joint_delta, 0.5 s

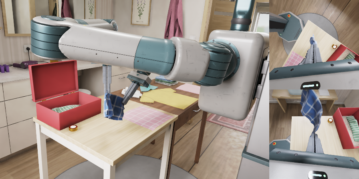R joints 60 29 -68 123 -116 69 8, 504 67 155, 15 62 -77, 98 -22 1, 2. L joints 99 46 -89 122 101 -94 28, 485 216 253, -4 0 -100, 74 67 -3, 2. Torso joints 721. Base. Camera -111 859 534, 55 -78 -30, -80 -59 7

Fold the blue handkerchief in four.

R606430451442640662481498 L451536483512476518258502 B500500500
